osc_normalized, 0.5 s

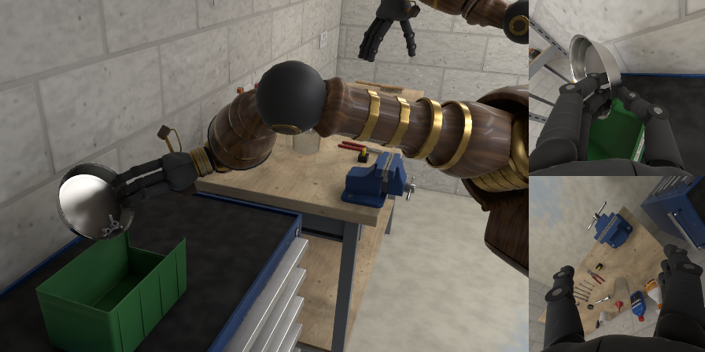R 664 27 389, 0 0 -100, 0 100 0, 126, tips 0 -75 145, 23 74 147, 0 74 147, -23 74 147. L 466 774 198, 7 95 -29, 80 -23 -56, 0, tips 0 8 144, 23 -13 147, 0 -6 148, -23 -11 145. Camera -407 860 639, 83 -36 -43, -39 -92 2

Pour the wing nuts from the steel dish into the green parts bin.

[0.009, 0.016, 0.001, 0.000, 0.000, 0.004, -1.00, 0.000, 0.000, 0.000, 0.000, 0.000, 0.000, 0.000, 0.000, 0.000, 0.000, 0.000, 0.000, -0.105, 0.125, 0.121, 0.341, -0.424, 0.122, 1.00, 0.000, 0.000, 0.000, 0.000, 0.006, -0.003, 0.000, 0.000, 0.000, 0.000, -0.006, 0.006]
